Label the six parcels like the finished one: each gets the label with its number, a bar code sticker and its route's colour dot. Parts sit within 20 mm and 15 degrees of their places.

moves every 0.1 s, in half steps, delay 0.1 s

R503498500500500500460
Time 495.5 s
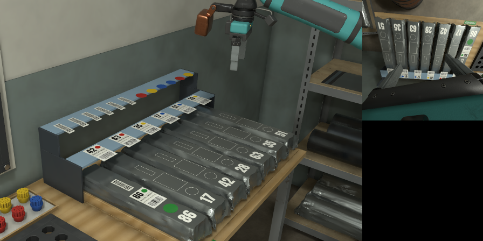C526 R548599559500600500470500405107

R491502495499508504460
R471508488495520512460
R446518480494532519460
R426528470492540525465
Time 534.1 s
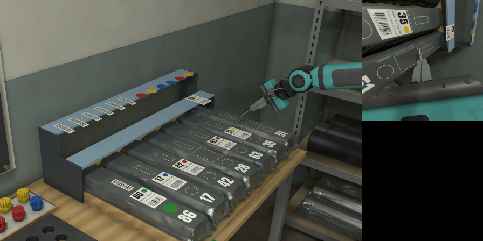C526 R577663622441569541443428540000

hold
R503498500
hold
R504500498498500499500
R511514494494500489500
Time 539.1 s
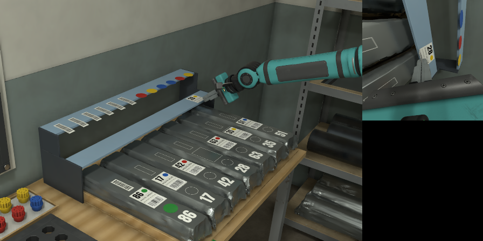C526 R532663644436562545449422535000

R501472498
R500448500
R497426500
R498416496
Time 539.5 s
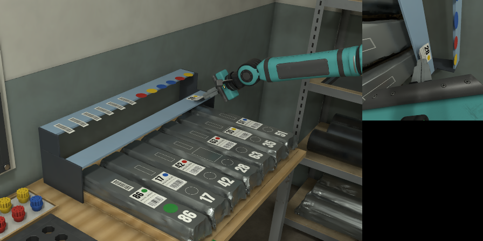C526 R532656644435562545449421535000

R511424470
R524442436498500499500
R530460402
R526476376498500496500
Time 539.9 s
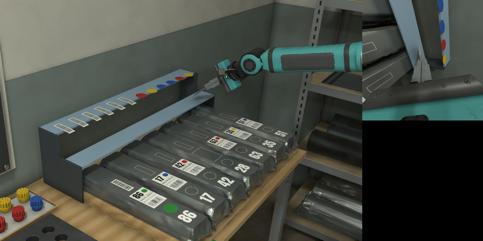C526 R535648635436562544449422536000

R518488364498500496500
R510498358498500496500
R506502356497500497500
R503508354495500496500
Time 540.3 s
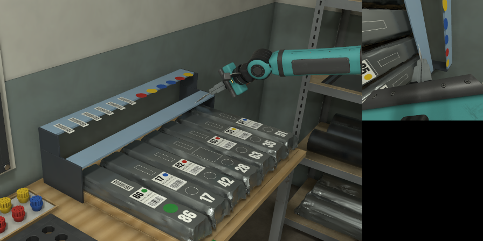C526 R536647614437564544448423537000

R500510354
R497514354497498495500
R496516356
R493522356497498495500
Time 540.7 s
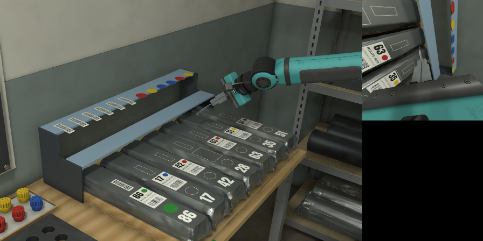C526 R536649595439566543446425538000

R492526357
R490530359495500496500
R489540363
R490548372495500496500
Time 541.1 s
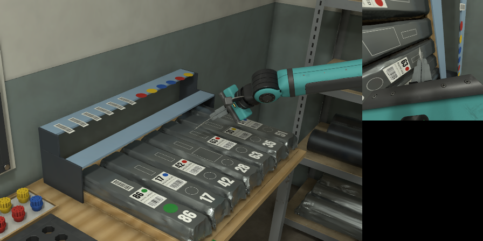C526 R534655571440568542444427539000

R492552397
R495550427
R498536456
R500520479498498499500
